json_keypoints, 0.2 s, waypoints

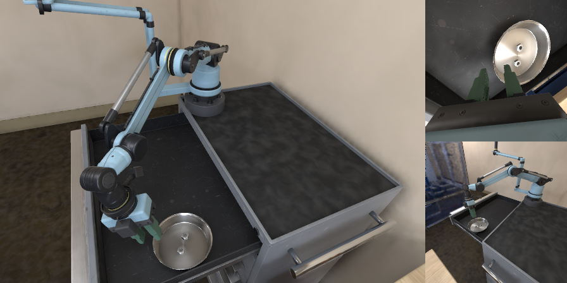R 442 -322 72, 11 30 -95, 32 89 32, 32. Camera 765 -334 630, -68 34 -65, 40 91 6
{"arm": {"points": [428.6, -359.0, 185.7, 433.3, -345.5, 63.8, 450.0, -299.3, 80.6]}}

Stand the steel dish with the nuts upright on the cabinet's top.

{"arm": {"points": [429.1, -355.4, 171.7, 433.9, -341.9, 49.8, 450.5, -295.8, 66.6]}}
